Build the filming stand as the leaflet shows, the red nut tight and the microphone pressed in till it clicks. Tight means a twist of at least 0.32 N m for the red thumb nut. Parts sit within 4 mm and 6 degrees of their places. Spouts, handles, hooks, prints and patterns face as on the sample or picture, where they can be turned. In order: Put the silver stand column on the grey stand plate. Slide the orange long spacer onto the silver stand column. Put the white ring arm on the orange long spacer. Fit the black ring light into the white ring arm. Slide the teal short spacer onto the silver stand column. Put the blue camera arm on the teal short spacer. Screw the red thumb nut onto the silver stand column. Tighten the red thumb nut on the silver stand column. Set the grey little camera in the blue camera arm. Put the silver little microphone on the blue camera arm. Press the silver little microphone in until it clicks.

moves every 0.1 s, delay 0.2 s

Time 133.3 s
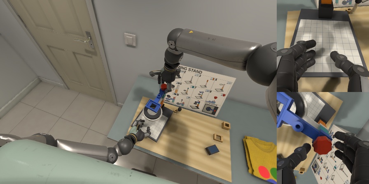C554 R537646369500600508464493593050t500465645i523533647m500533647r477533647e578549308 L511705332547557567581501442030t500525644i523477647m500477647r477477646e411626281

R500500500499446499500
R500499501499444499500e491485501
R500500501499445499500
R500499501499444499500
R500500501499446499500e488497502
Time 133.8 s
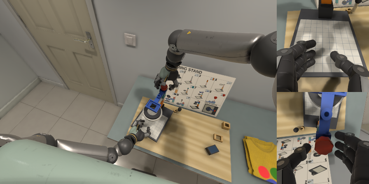C554 R537646369497600503401497515050t500465645i523533647m500533647r477533647e574542308 L511705332547557567581501442030t500525644i523477647m500477647r477477646e411626281

R500500500500446499500e490502502
R500500500500451499500e491504502 Le500501500
R500500500499459499500e492505502
R500500500499474499500 Lr500487504
R500500500500489500500
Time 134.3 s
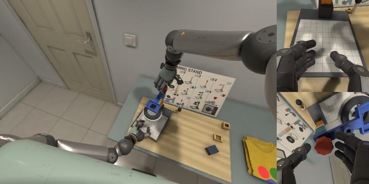C554 R538646370499600498429498430050t500465645i523533647m500533647r477533647e569543309 L511705332547557567581501442030t500525644i523477647m500477647r477477646e411626281

hold
hold
hold
R500499500501499499500
R499499499501498499500
